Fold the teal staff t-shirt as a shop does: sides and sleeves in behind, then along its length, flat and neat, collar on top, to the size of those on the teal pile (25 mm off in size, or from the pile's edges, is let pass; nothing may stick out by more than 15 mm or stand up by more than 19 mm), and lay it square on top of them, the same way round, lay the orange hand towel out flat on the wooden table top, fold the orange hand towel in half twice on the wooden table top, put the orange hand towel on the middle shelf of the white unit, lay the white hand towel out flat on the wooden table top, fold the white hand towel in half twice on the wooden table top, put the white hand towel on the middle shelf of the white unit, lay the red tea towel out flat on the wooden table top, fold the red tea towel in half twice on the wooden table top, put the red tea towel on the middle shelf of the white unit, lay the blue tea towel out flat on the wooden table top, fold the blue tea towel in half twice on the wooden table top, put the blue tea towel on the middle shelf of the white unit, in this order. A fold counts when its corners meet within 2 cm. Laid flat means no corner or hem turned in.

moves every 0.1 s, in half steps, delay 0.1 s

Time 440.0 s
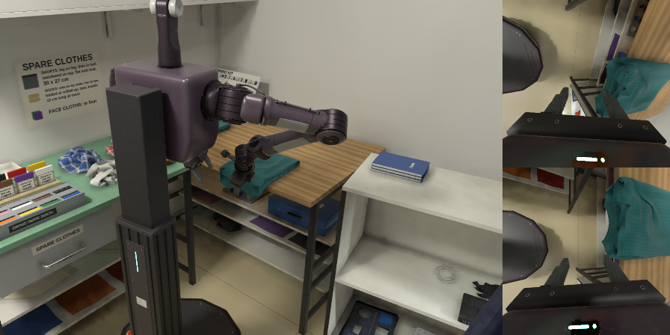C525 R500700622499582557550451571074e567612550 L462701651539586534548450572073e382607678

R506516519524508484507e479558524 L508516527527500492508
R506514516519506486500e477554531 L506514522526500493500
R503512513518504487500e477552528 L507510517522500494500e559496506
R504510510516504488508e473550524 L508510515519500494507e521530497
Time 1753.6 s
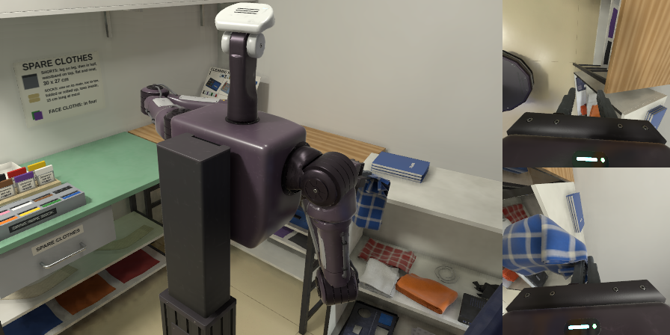C525 R610655562573521565516402514005e563676451 L519675595526591533556458571041e429602586

hold
hold
hold
hold
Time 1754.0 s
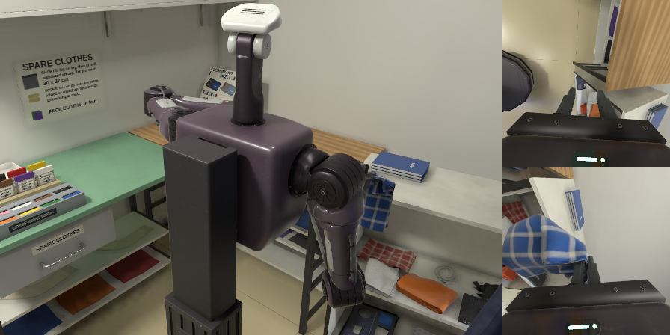C525 R610655562573521565515402514005e565676450 L519675595526591533556458572041e430602584

hold
hold
hold
hold
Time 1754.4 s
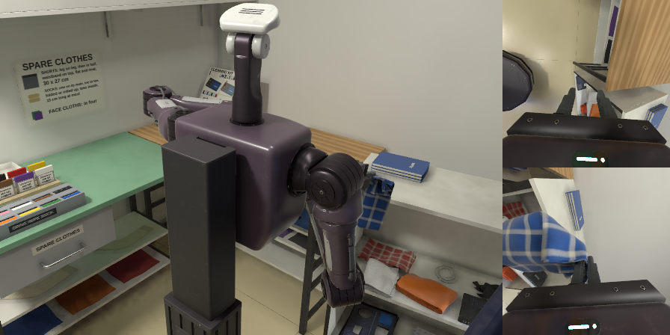C525 R610655561573521565515402514005e565676450 L520675594526591533556458571041e430602585

hold
hold
hold
hold
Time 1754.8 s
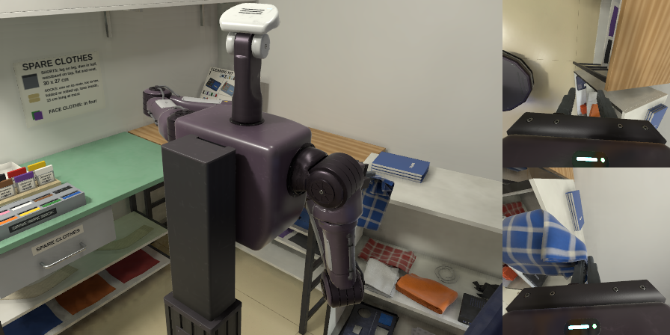C525 R610655561573521565515402514005e565676450 L519675594526591533556458571041e430602584

hold
hold
hold
hold
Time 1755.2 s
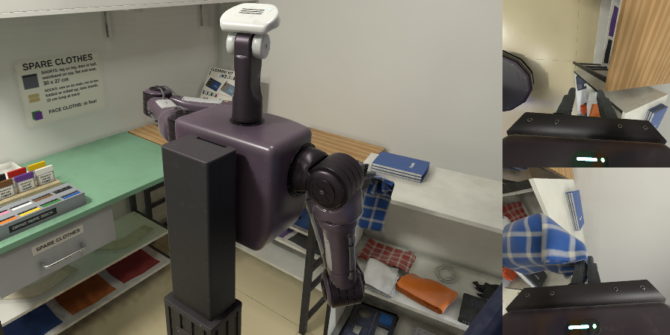C525 R610655561573521565515402514005e565676450 L519675594526591533556458571041e430602584

hold
hold
hold
hold
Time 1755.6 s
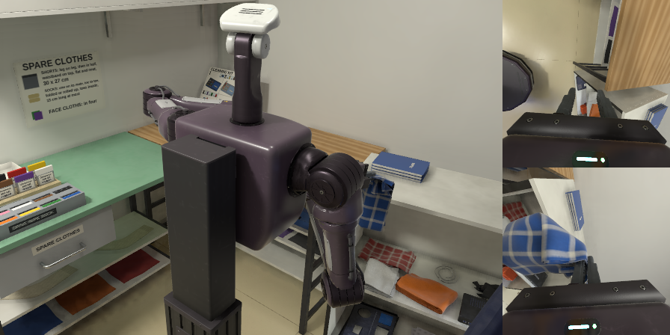C525 R610655561573521565515402514005e565676450 L519675594526591533556458571041e430602584

hold
hold
hold
hold
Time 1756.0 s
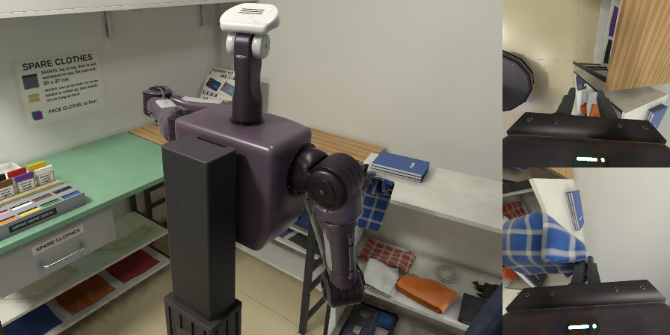C525 R610655561573521565515402514005e565676450 L519675594526591533556458571041e430602584

hold
hold
hold
hold
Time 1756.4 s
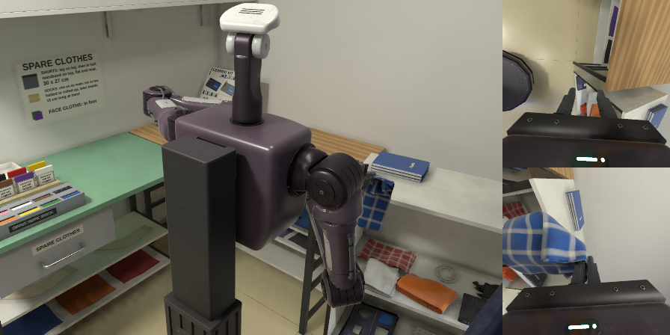C525 R610655561573521565515402514005e565676450 L519675594526591533556458571041e430602584

hold
hold
hold
hold
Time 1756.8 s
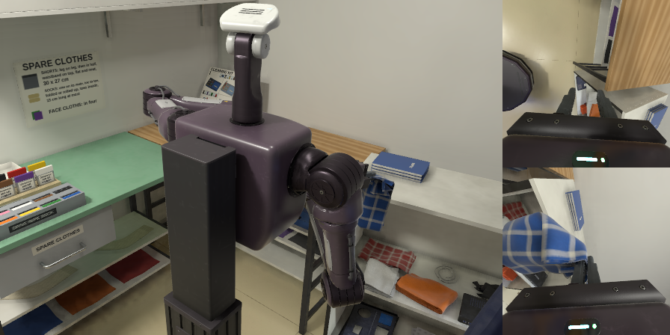C525 R610655561573521565515402514005e565676450 L519675594526591533556458571041e430602584

hold
hold
hold
hold
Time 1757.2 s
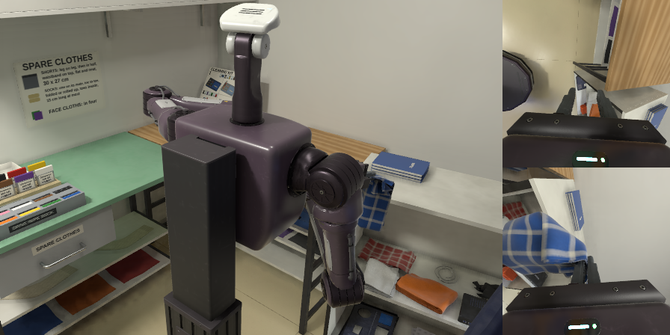C525 R610655561573521565515402514005e565676450 L519675594526591533556458571041e430602584

hold
hold
hold
hold
